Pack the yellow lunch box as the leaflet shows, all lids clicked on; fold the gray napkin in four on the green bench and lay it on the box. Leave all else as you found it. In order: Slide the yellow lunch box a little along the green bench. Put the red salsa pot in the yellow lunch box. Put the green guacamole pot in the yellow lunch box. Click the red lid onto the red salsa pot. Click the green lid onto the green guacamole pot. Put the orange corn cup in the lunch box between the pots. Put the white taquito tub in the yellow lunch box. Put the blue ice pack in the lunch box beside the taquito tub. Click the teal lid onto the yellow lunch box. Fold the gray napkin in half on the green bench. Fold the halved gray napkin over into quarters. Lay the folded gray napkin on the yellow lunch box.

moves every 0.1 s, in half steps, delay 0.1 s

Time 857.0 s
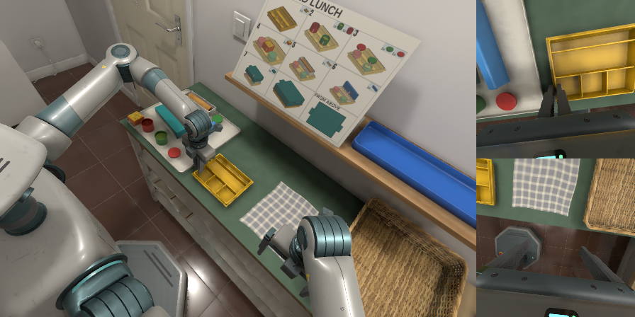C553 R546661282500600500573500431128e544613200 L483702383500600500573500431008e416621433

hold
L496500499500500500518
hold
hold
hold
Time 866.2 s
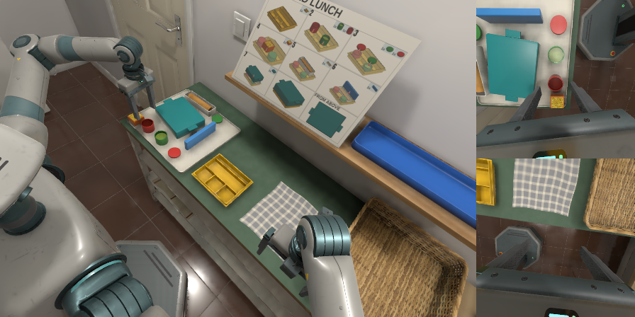C553 R546661282500600500573500431128e544613200 L422679435500600499446500416076e339626440

L491538504
L496520501
hold
hold
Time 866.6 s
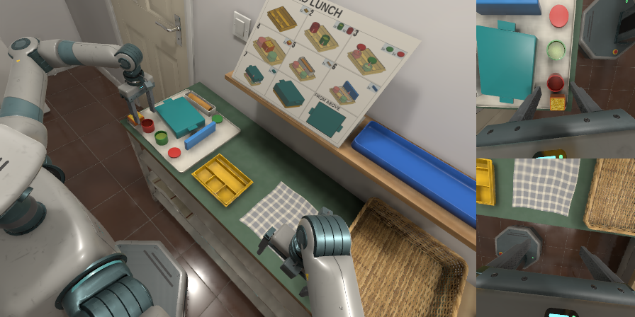C553 R546661282500600500573500431128e544613200 L421685436500600500446500416076e337628440

hold
L499500498
hold
L499504498
L498528499
L498556499
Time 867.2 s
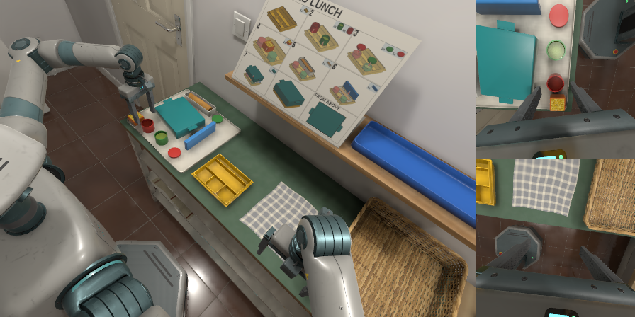C553 R546661282500600500573500431128e544613200 L421685436500600500446500416076e337628440

L498566501
L498558499
L498536499
hold
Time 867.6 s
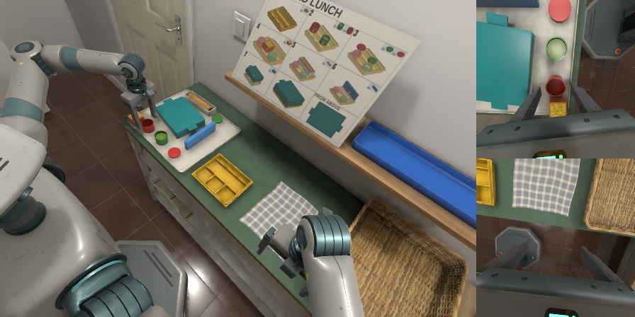C553 R546661282500600500573500431128e544613200 L421694436500600500446500416076e336632440

hold
hold
hold
L498500499500500500473
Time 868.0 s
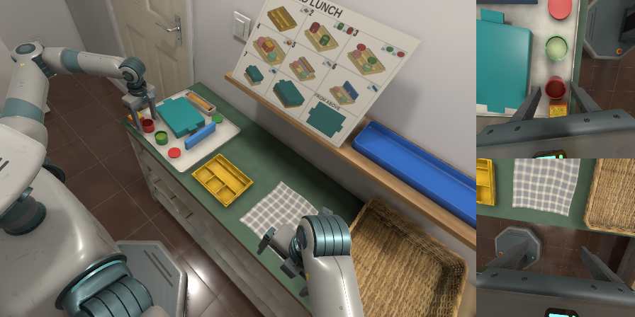C553 R546661282500600500573500431128e544613200 L421697436500600500446500416076e336633440

hold
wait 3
L498498499
L499490498
L501462496
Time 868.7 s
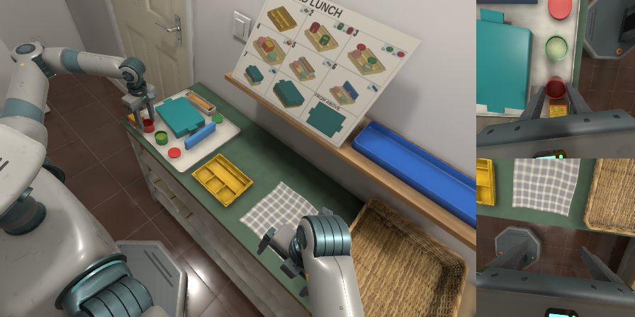C553 R546661282500600500573500431128e544613200 L421697436500600500446500416053e336633440

L506428493
L522402479
L542396462e557446510
L567416440e583446515
